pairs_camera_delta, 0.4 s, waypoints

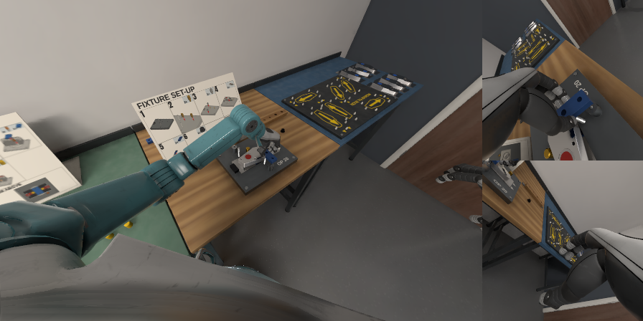R 499 84 363, 27 33 90, -22 -89 40, 77, tips 16 1 124, 24 93 125, 7 93 126. L 104 -29 636, 0 63 78, -82 45 -37, 22, tips 15 -28 124, 23 -66 125, 7 -66 125. Base. Camera 574, 0 -62 -78

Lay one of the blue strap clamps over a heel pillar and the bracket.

R: position x=+0 y=+0 z=+0 grip=-1 thumb thumb_x=+0 thumb_y=+0 thumb_z=+0 index index_x=+0 index_y=+0 index_z=+0 middle middle_x=+0 middle_y=+0 middle_z=+0 | L: position x=+0 y=+3 z=+2 grip=-15 thumb thumb_x=+2 thumb_y=-21 thumb_z=-6 index index_x=-1 index_y=+10 index_z=-3 middle middle_x=-1 middle_y=+11 middle_z=-4 | base forward=+0 left=+0 turn_left=+0.0
